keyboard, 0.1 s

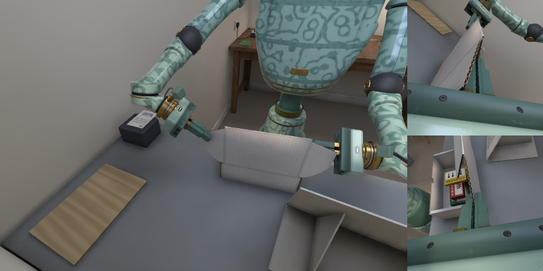R -3 382 458, 79 56 -23, -29 2 -96, 2. L 254 377 401, -95 1 30, 26 -47 84, 2. Base. Camera 559, -2 64 77, 100 4 0

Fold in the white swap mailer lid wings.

R> x2 L> r1 w2 i3 l1 x2
